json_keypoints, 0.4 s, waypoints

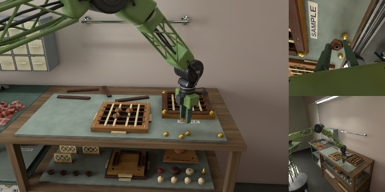R 1053 -190 68, 1 0 -100, -35 -94 0, 35. Base. Camera 274 -727 625, 63 65 -42, 71 -70 -1
{"arm": {"points": [1052.1, -190.3, 188.1, 1062.4, -164.7, 68.1, 1043.4, -216.1, 68.0]}, "base": [0.0, 0.0, 0.000]}

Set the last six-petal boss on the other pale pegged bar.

{"arm": {"points": [983.1, -51.2, 188.5, 987.1, -41.3, 68.5, 980.1, -61.2, 68.5]}}
